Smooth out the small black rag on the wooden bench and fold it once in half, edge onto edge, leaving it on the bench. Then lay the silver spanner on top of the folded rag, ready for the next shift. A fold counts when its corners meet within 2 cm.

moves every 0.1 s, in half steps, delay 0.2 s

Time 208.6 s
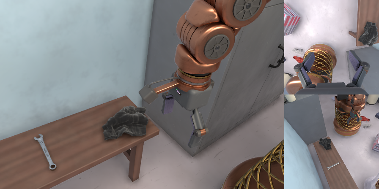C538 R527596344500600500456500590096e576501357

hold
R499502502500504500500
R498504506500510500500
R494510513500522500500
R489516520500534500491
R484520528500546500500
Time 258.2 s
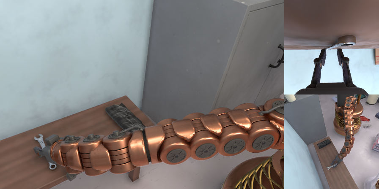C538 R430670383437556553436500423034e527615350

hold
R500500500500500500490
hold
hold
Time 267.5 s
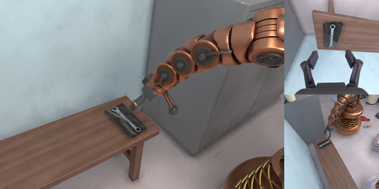C538 R511639413466588533430500429080e567547361

hold
R500500500
hold
hold
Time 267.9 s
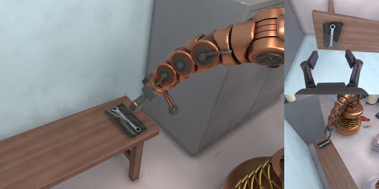C538 R511639413466588533430500429080e567547361

done
